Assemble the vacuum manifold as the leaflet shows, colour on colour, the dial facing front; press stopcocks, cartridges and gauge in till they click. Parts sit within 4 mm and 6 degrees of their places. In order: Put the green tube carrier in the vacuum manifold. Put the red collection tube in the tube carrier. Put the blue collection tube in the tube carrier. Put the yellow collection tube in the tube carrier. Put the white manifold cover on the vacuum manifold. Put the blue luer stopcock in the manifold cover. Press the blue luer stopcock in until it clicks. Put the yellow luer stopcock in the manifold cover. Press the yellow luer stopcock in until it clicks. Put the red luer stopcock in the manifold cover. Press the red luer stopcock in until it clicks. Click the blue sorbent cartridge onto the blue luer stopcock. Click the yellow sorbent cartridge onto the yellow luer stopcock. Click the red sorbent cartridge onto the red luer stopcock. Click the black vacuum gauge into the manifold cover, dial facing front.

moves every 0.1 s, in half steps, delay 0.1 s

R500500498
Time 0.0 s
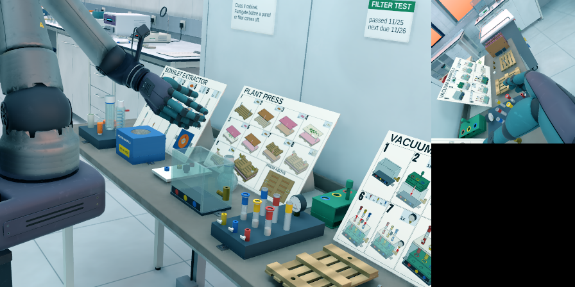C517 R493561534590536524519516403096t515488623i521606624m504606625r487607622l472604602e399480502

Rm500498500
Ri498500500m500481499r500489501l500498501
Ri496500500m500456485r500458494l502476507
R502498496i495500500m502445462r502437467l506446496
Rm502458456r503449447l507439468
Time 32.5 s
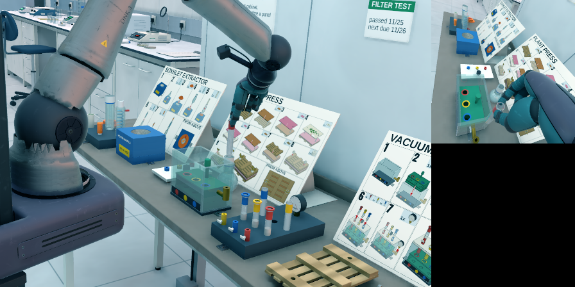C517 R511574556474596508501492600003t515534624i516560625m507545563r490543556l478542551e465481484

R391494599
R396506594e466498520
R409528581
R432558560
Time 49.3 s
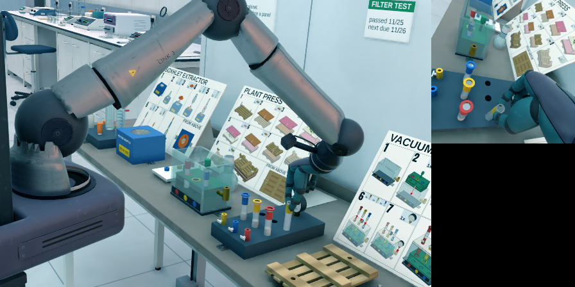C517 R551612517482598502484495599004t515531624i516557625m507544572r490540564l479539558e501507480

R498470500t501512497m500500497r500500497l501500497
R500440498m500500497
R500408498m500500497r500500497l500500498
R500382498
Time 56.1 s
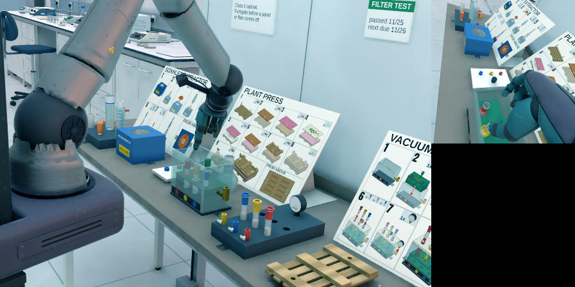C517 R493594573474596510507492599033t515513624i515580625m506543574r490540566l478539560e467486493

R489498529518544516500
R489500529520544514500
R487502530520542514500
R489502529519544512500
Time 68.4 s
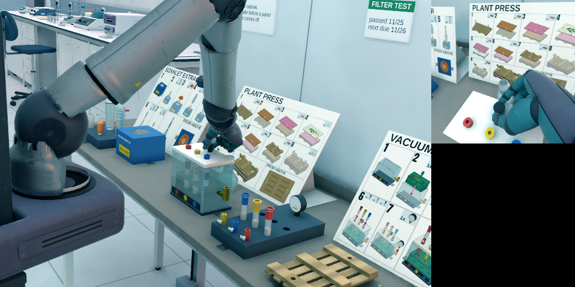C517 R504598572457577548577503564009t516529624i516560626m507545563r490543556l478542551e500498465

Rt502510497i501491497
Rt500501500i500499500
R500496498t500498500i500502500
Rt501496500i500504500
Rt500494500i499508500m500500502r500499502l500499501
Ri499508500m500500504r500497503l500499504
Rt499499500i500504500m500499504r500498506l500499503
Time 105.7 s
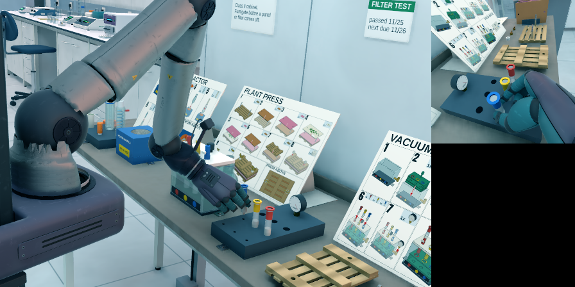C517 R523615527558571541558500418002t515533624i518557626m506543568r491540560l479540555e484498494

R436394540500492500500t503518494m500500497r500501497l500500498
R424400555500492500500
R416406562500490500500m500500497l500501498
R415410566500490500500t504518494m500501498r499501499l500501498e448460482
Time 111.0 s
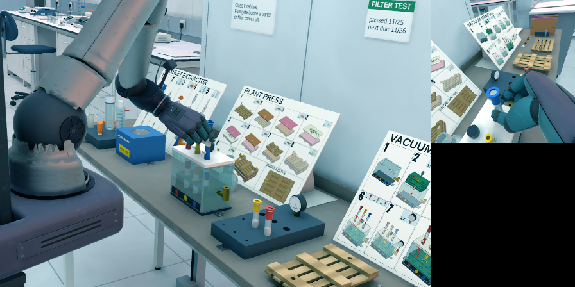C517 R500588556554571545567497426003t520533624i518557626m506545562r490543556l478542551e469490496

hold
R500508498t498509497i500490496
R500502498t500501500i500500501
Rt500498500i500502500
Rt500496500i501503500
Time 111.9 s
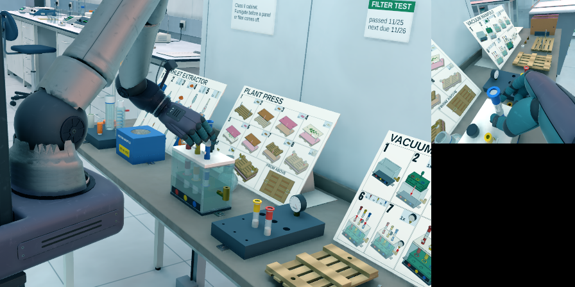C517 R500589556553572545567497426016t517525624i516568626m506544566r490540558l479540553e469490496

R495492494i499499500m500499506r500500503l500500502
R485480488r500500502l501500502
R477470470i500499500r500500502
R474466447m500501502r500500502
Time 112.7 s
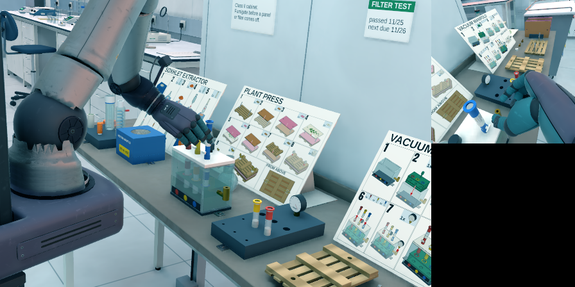C517 R500588542554571545565498424014t516527624i515567625m506544574r490540565l479539559e468484488

R568580406502508500500
R568580406502508500500
R568580406502508500500
R568580406502508502500
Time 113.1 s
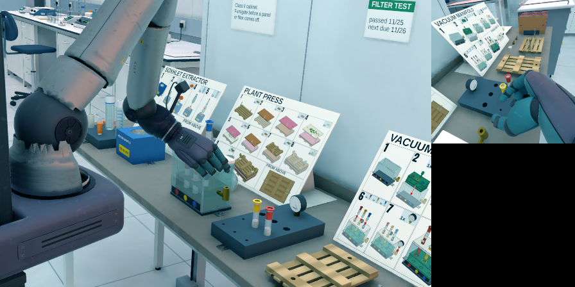C517 R512601527556571543562499421014t516527624i515567625m506544574r490540566l479539560e476489489

R569580414502508502500
R566578430502508502500
R563574457
R556566483
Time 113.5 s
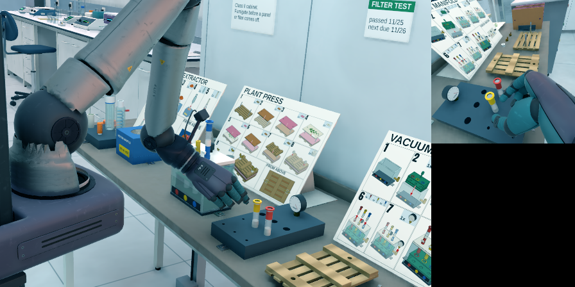C517 R523614515557571541558500419014t516527624i515567625m506544574r490540566l479539560e486497490

R545556503
R536544512
R525530511
hold
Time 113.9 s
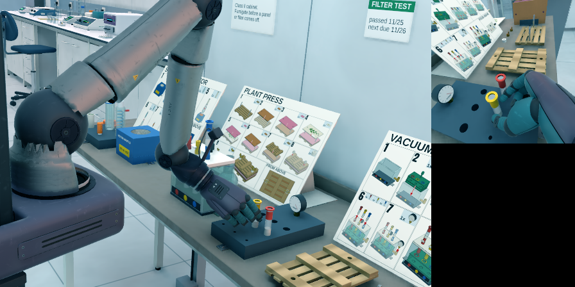C517 R530622516557571541558500418014t516527624i515567625m506544574r490540566l479539560e490503493

hold
hold
hold
Rt499505500i500495500
R500498500
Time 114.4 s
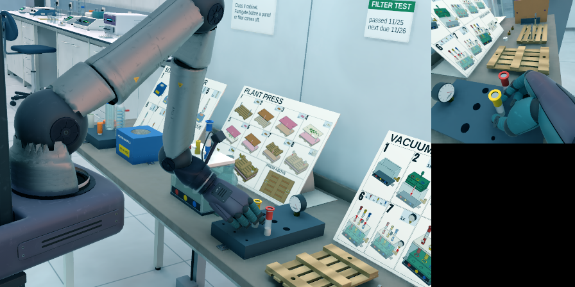C517 R531623517557571541558500418013t515528624i515566625m506544574r490540566l479539560e491505494

Rt500505500i500495500
Rt500504500i500495500
R498500500t500504500i500495500
Rt500504500i501495500
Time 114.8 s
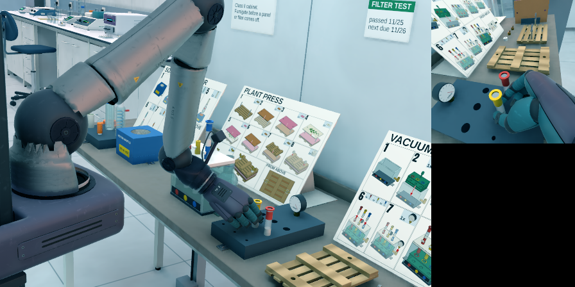C517 R531623517557571541558500418005t515533625i515561626m506544574r490540566l479539560e491505494

Rt501503499i501496499
Rt501510496i502490496m500500497r500501498l500500498
Rt501516494i502484493r500500497l501500497
Rt501517494i502484494m500500497
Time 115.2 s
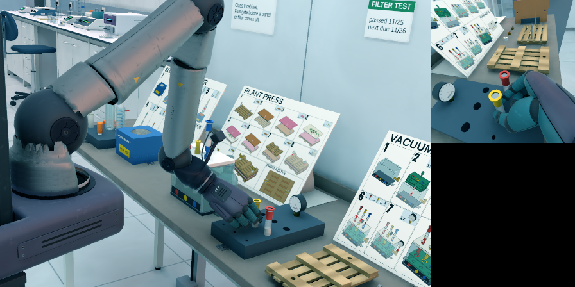C517 R531623518557571541558500418003t515534624i516559625m506544572r490541564l479539558e491505494

R500490498m500500497r500500497l501501497
R500476498m500500497r500500497
R496454498m500500497r500500497l500500498e485464476
R488430499t502516495m500500497r500500497l500500498
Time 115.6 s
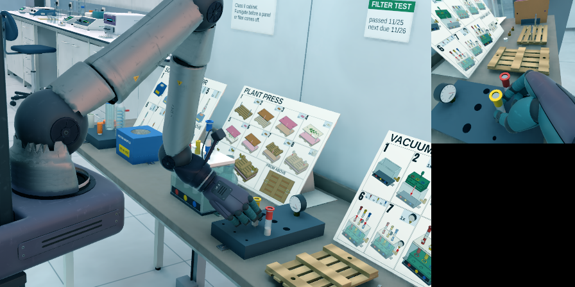C517 R531621518557571541558500419002t515534624i516559625m507544569r490540561l479540555e491504493

R471412509
R453406530500498500500m500500497r500501497l500501498
R435412552500494500500
R423422569m500500497l500501498
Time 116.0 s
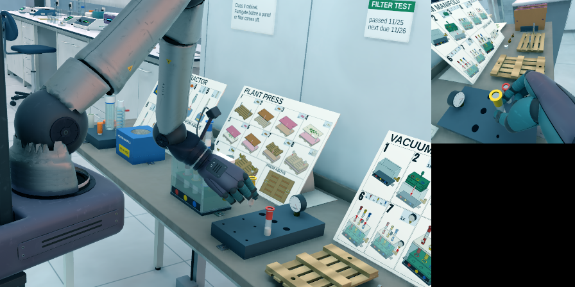C517 R526608520557571541558500419002t515534624i516559625m507545566r491541558l479540553e484494488

R418430578500492500500m500500497r499501498
R415436584
R415438584500492500500
R415438584500492500500r500502499l500501499
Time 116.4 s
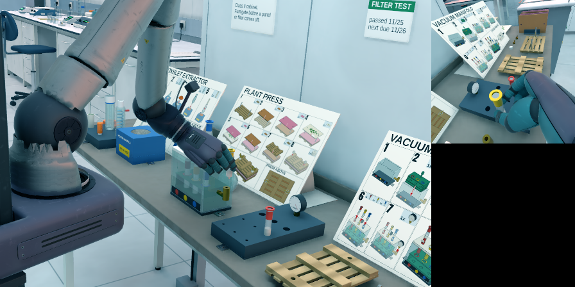C517 R510595535555571544562500421002t515534624i516559625m507545563r490542556l478541551e472486488

R415438584500492500500
R415438584500492500500e470494518
R419442586500492500500e474502521
R428446589
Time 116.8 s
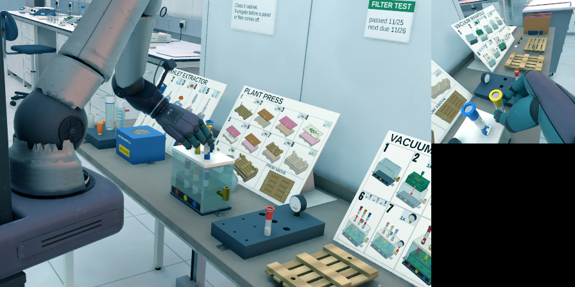C517 R496585549553571546565500424002t515534624i516559625m507545563r490543555l478542550e467484490

R454462588500494500500
R491484584
R520506566
R527520543
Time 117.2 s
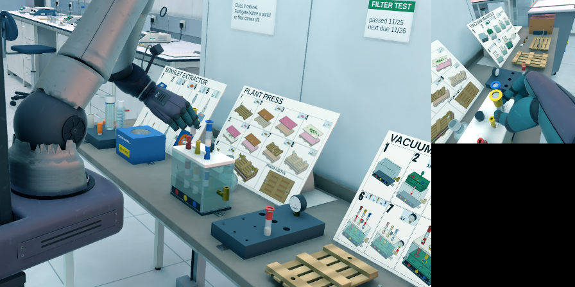C517 R491581562552571547567500426002t515534624i516559625m507545563r490543555l478542550e465487495

R519522522
hold
hold
hold
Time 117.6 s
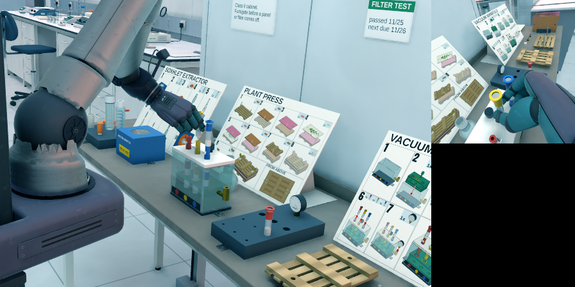C517 R494584566552571547567500426002t515534624i516559625m507545563r490543555l478542550e467491499

hold
R502500496
R502502496
R502504496
hold
R500506496
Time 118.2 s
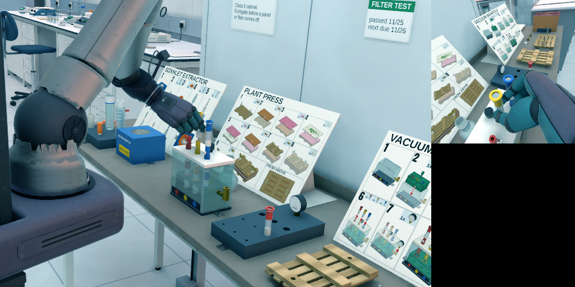C517 R494585566552571547567500426002t515534624i516559625m507545563r490543555l478542550e467491499

R500508496
R500508496502500502500
R502508498502500504500
hold
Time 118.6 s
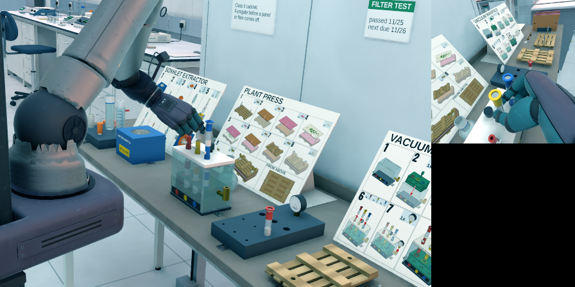C517 R494586566552571548567501426002t516534624i516559625m507545563r490543555l478542550e467492500

hold
hold
R500504496504500498500t502517494i503484494
R497506494505500493500
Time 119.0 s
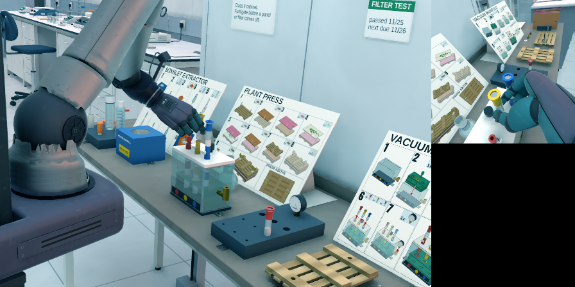C517 R494586566552571548567502426002t516534624i516559625m507545563r490543555l478542550e467492500

R497510494
R498512496
R500514498i502483493
R500516498
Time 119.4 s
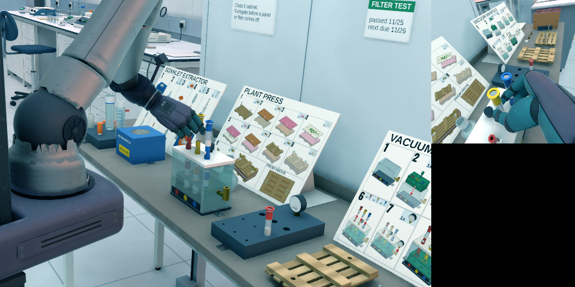C517 R494586566554568550567501426002t517535624i516559625m507545563r490543555l478542550e467492501

R500518498
R498520500
Rt498517494
hold
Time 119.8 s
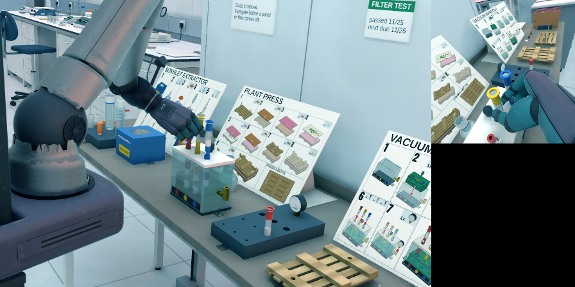C517 R494588566554568550567501426002t518535624i516558625m507545563r490543555l478542550e467493502

hold
R500506498t499509497i502491497
R500502498t501500500i500499500
Rt500498500i500502500
Rt500496500i499504500
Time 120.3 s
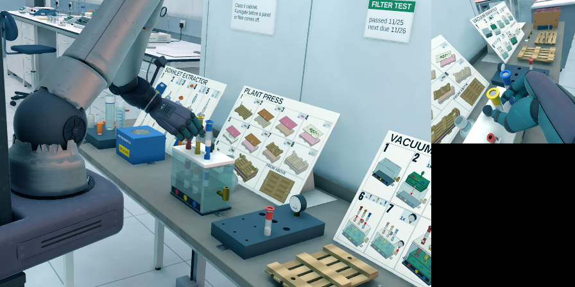C517 R494588566554568550567501426004t519533624i516560625m507545563r490543555l478542550e467493502

R500500498500500500500t498494500i499506500m500500502r500499502l500499501
Ri499506500m500497504r500496504l501498505
Rt498497500m500499507r500499505l500498504
Rt498499500m500500504r500499503l501498506
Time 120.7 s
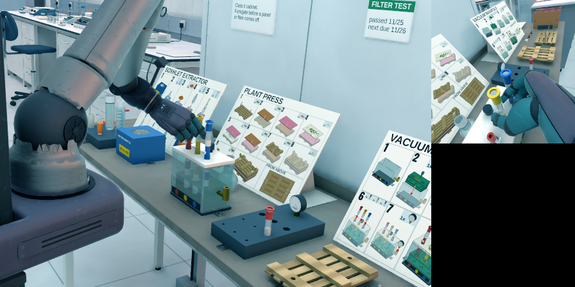C517 R494588566554568549567501426012t517528624i515567625m507542567r490540559l478540554e467493502

R495492494m500500503r500501505
R486480487m500500502l501499504
R477468470
R472460449m499500502r500500502
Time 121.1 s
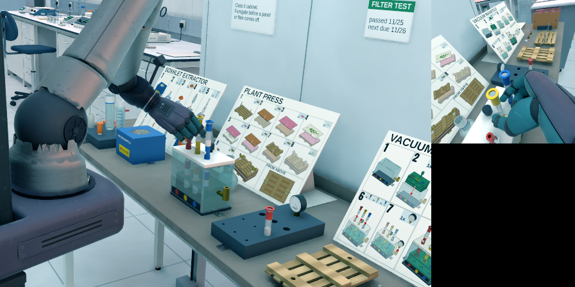C517 R493587565554568549567501426013t516527624i515567625m507543570r490541564l479539558e467492501

R488474427500502500500m499500502
R520504411500504500500m500500502r500499501
R549534402498506500500m500500502r500499501
R567552398498506502500
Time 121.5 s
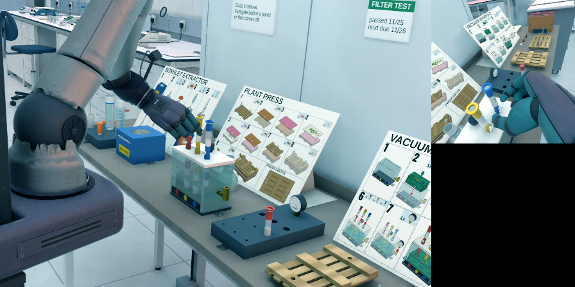C517 R494585552554568549566501425013t515527624i515568625m506542572r490540565l479539559e465486493

R571558397498506502500m500501502
R571558397498506502500
R571558397498508500500e542512483
R571558397498508500500e547516485
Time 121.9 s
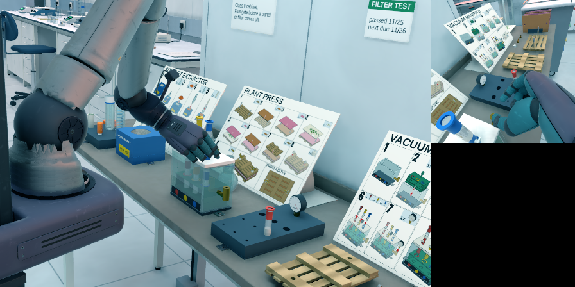C517 R504594538555569547564501423013t515527624i515568625m507543574r490540566l479539559e469486490

R571558397498506502500
R571560395498506502500
R571558395498506502500
R571560397498506500500
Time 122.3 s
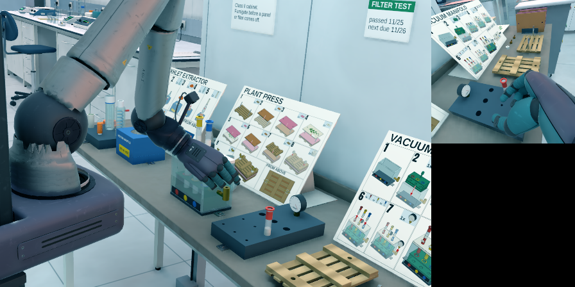C517 R518605519557570543561500420013t515527624i515568625m507543574r490540566l479539559e479489487

R570560407498506500500
R570562424
R565562452500504502500
R558558481
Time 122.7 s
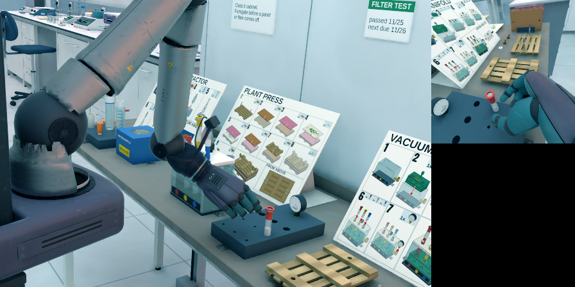C517 R528614507558570541559500419013t515527624i515568625m507543574r490540566l479539559e486494486

R547550503500502500500
R534540512
R523528511
hold
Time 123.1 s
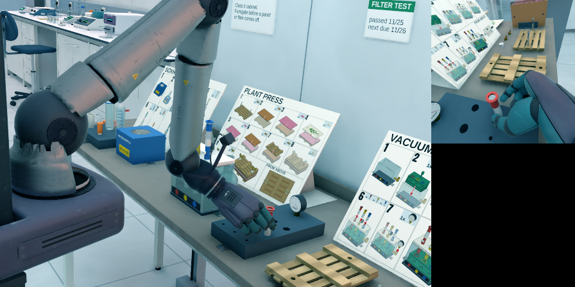C517 R537622507558571541558500418013t515527624i515568625m507543574r490540566l479539559e494503488

hold
hold
hold
Rt499504500i500496500
R498500500
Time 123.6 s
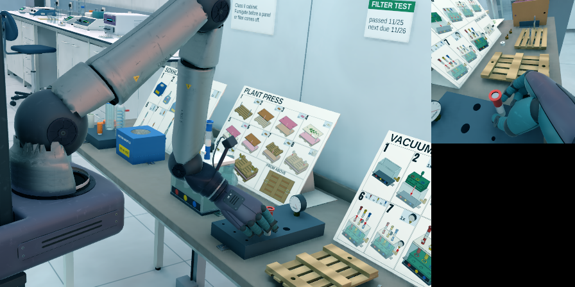C517 R537623508558571541558500418012t515528624i515567625m507543574r490540566l479539559e494504489

Rt500504500i501496500
Rt500504500i500496500
Rt500504500i500496500
Rt500504500i500496500
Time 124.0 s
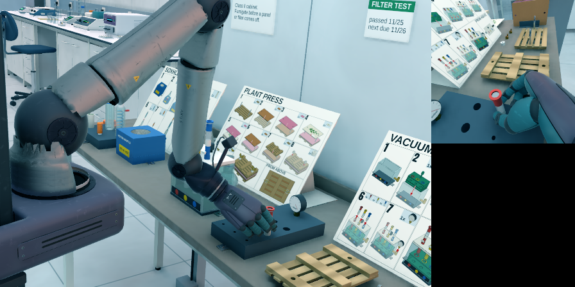C517 R537623508558571541558500418005t515533624i515562625m507543574r490540566l479539559e494504489

Rt500504500i501495500
Rt501503499i501496499
Rt501509497i502490497m500500498r500500498l500501498
Rt501516494i502485494m500500497r500500497l501500497
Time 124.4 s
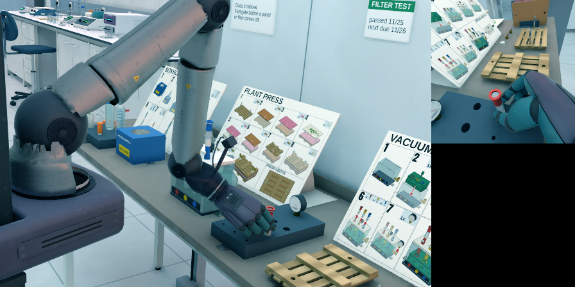C517 R537623508558571541558500418003t515534625i516560626m507543574r490540566l479539559e494504489

R500490498i502485494m500500497l501500497
R500474498t502517494i503484494m500500497r500500497l501500497
R494448499i503484494m500500497r500500497
R482422502m500500497l500500498
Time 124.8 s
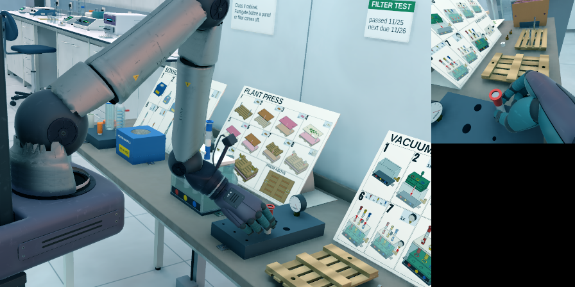C517 R537620508558571541558500418001t515535624i517559625m507544570r490540561l479539555e492501487

R464408520m500500497r500500497l500500498e442424466
R443410547500496500500
R426422573m500500497r500501497l500501498
R416434590500494500500
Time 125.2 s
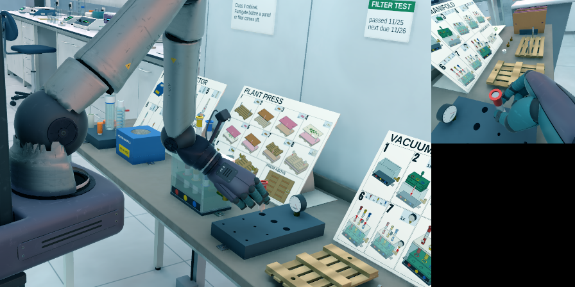C517 R529606514557571542559500419001t515535624i516559625m507544567r491540558l479539553e482490483

R410442597500494500500m500500497
R409448599500494500500m500501498r499501499l500501499
R409448601500494500500
R409450601500494500500
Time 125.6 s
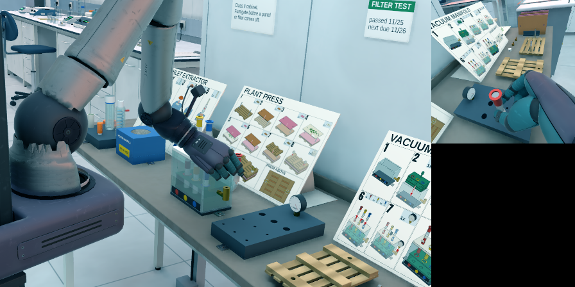C517 R516598528556571543561500421002t515535624i516559625m507544564r490541557l479541552e475486486

R409448601500494500500m500501499r500501499l500501499
R409448601500494500500
R409448601502494500500
R411450601502494500500
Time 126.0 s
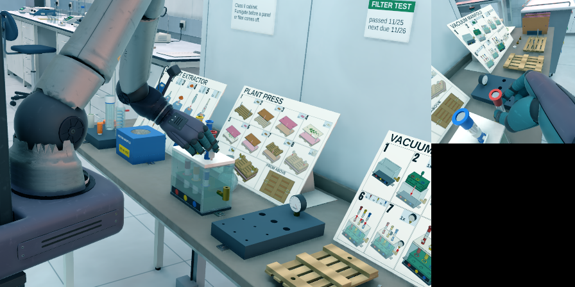C517 R501589545555571545564499423002t515535624i516559625m507545563r490542556l478542551e468485491

R413450601500494500500e476516539
R417452602500494500500e479520545
R443466599500494500500
R483486595
